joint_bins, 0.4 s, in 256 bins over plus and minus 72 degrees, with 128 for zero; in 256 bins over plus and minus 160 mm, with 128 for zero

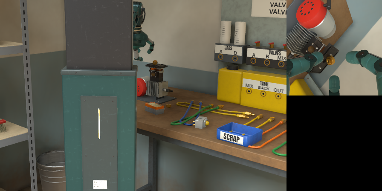R joints 16 6 114 2 -113 5, 502 -118 234, 71 -22 -67, 63 -25 74, 42, tips 0 -29 153, 26 15 153, -26 15 152. Torso joints 818. Base. Camera -1410 -170 505, 97 2 -24, 3 -100 1

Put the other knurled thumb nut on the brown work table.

131 135 120 154 134 194 73 128 128 128 128 128 128 128 128 128 128 128 128 128
